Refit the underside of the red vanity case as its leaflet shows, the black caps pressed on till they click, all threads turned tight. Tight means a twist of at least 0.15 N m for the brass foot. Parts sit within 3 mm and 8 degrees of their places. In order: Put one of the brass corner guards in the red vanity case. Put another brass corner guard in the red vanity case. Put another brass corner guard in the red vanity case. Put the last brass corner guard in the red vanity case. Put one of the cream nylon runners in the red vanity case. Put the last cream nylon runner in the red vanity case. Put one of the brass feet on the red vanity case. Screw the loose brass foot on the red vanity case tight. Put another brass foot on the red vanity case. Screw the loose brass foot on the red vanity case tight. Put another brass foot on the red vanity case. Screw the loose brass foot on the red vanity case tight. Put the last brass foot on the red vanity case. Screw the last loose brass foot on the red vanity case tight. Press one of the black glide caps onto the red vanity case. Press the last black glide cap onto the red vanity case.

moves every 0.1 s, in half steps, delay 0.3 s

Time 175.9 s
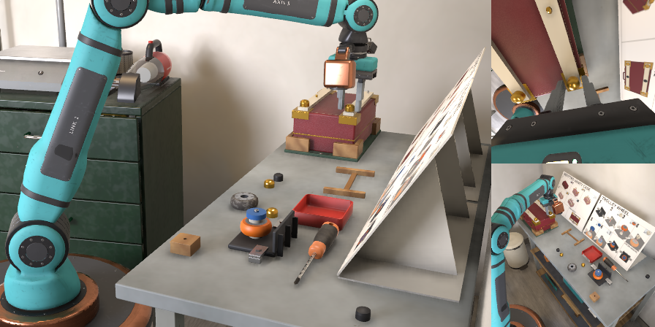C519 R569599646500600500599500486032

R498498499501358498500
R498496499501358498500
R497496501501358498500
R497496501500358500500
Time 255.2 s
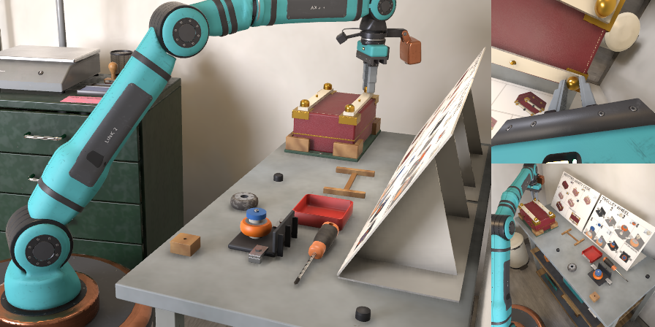C519 R589599696500600500510500600023

R497498501498640499500
R497498501498640499500
R497498501500640500500
R497498501500642500500
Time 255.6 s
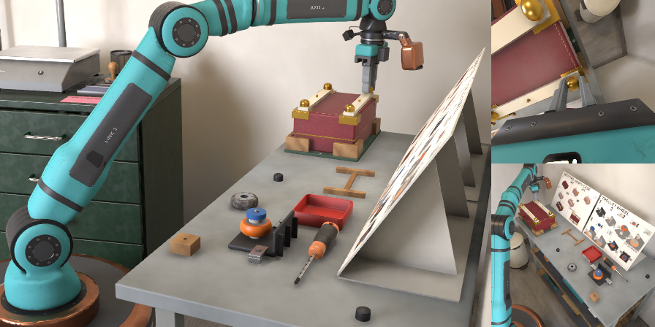C519 R589599696500600500571500570023

R497498501500642500500
R497498501500642500500
R497498501500634500500
R497498501500598500500
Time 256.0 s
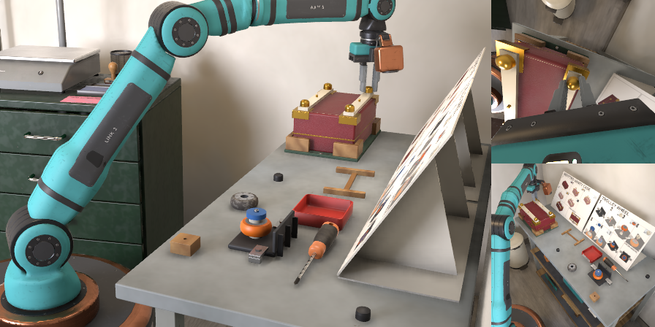C519 R589599696500600500600500499023

R497498501500556500500
hold
hold
hold
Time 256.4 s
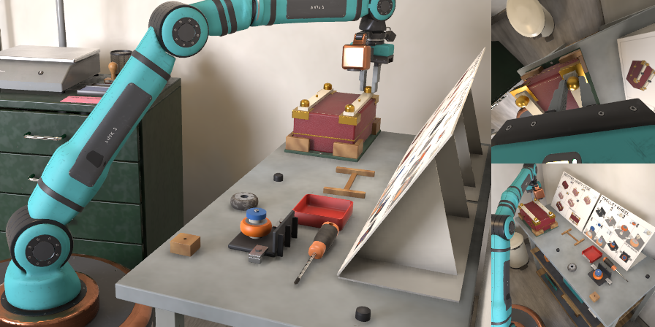C519 R589599696500600500581500441023

hold
R496498500500500500510
R496498500500500500509
hold
R498496499
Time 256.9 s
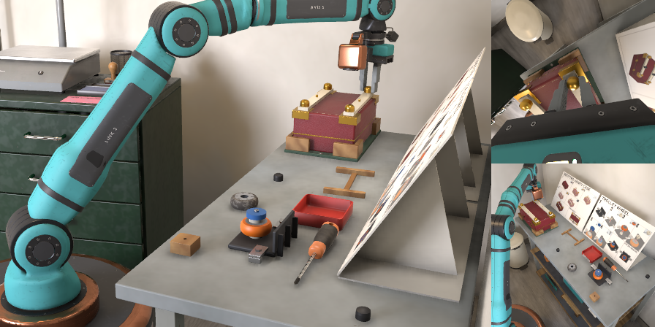C519 R589599696500600500580500440023

R498496499500492500500
R498496499500476500500
R497496501500446500500
R497496501500412500500
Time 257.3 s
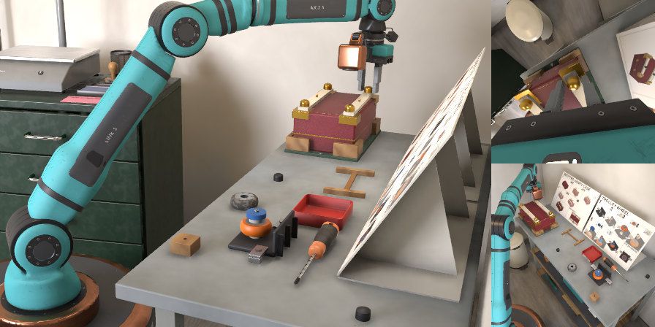C519 R589599696500600500581500442032

R497496501500382500500
R497496501500366500500
R497496498500360500500
R496496500501360498500
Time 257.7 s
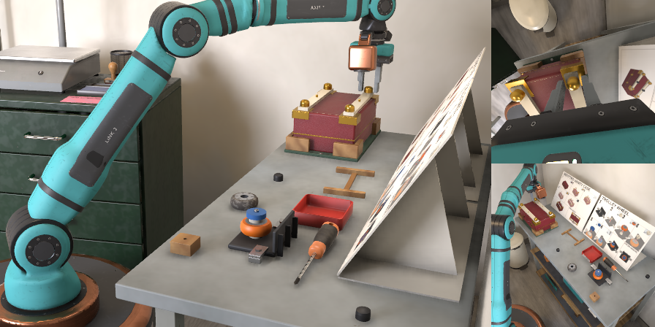C519 R589599696500600500597500477032

R496496500501358498500
R497496501501358498500
R497496501500358500500
R498498499500360500500
